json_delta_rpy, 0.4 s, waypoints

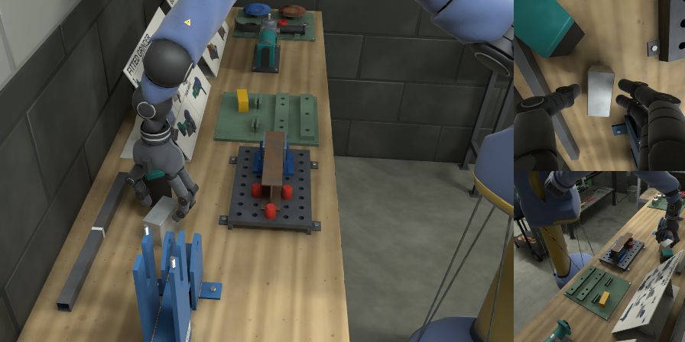R 764 -515 67, 0 0 -100, -58 82 0, 62, tips 0 -43 177, 15 42 178, -15 41 178. Camera 1110 359 868, -45 -66 -61, -84 54 3

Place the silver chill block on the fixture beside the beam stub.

{"arm": {"position": {"x": -0.4, "y": 0.1, "z": -17.6}, "rotation": {"roll": -0.1, "pitch": -0.4, "yaw": 0.0}, "grip": 0.31, "thumb": {"thumb_x": 0.0, "thumb_y": 8.1, "thumb_z": 0.0}, "index": {"index_x": 0.0, "index_y": -7.9, "index_z": 0.1}, "middle": {"middle_x": 0.0, "middle_y": -7.9, "middle_z": 0.1}}}
